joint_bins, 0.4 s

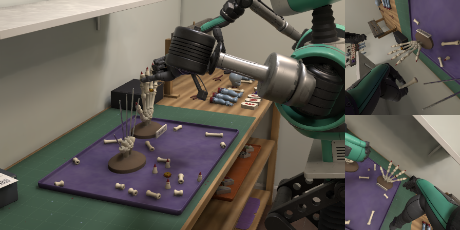R joints 66 76 -24 125 76 -93 40, 461 -301 298, 0 0 -100, 100 0 0, 96, tips 15 -12 123, 21 106 124, 4 106 125, -13 107 122, -28 104 102. L joints 119 21 -108 109 26 -55 10, 593 -67 248, 92 23 -31, -19 97 16, 0, tips 15 -36 124, 16 -57 125, 7 -45 62, -10 -43 56, -22 -42 51. Torso joints 194. Base. Camera -6 1385 644, 31 -90 -31, -94 -34 3

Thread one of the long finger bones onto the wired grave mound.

128 128 128 128 128 128 128 255 128 128 128 128 128 128 128 128 128 128 128 128 128 128 128 128 135 110 135 82 147 108 1 128 128 128 128 128 128 128 128 128 128 128 128 128 128 128 128 128 128 128
